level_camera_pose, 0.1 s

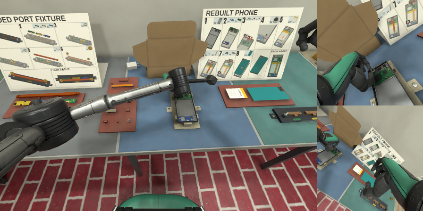R 358 203 293, 0 100 -1, -17 1 98, 24, tips 17 20 106, 16 73 108, 6 44 74, -10 40 66, -21 39 59. L 76 455 424, 4 99 14, 4 14 -99, 3, tips 18 -33 107, 19 -58 109, 7 -44 69, -10 -41 61, -22 -41 55. Base. Head 0 45. Camera 493, 0 80 60, 100 0 0
R589551323500600499483501598024t500500500i500500500m500500500r500500500l500500500 L519614356504599514504514401003t500500500i500500500m500500500r500500500l500500500 B500500500 E500500

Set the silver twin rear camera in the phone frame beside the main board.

Ri500501500 L519614356508599515502514401000t501498498i501504498m500500501r500500501l500500501 E500499
